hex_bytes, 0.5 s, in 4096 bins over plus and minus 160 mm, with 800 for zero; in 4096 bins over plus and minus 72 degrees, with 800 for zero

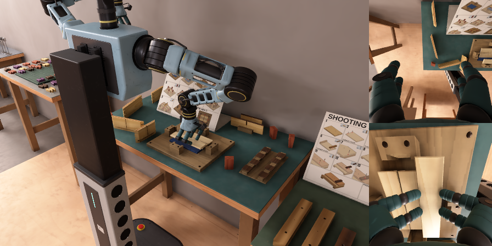R 1 724 1111, 1 100 1, -67 2 -74, 28, tips 19 -22 108, 19 22 109, -19 22 109, -19 -22 108. L -349 321 1580, 0 100 0, 76 0 -65, 112, tips 19 66 131, 19 -66 131, -19 -66 131, -19 66 131. Base. Camera 781, -2 49 87, 100 4 0

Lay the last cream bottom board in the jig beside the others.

74C7DF8CD7EF7FE7EDE1E8008008008008008008008008008008008007FE7FB800800800800000800800800800800800800800800800800800800800800
